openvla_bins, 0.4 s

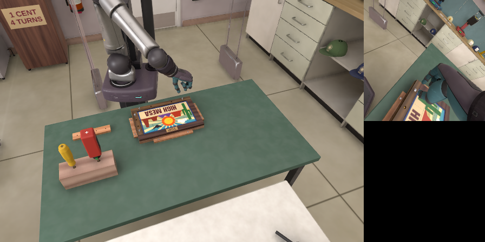R 2 -147 1156, 0 69 72, 90 -32 30, 9, tips 15 30 125, 15 63 125, 6 44 74, -10 40 66, -22 39 60. Base. Camera 1675, 0 -69 -73

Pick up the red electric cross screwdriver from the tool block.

127 128 128 128 128 128 24 128 128 128 128 128 128 128 128 128 128 128 128 128 128 128 128 128 128
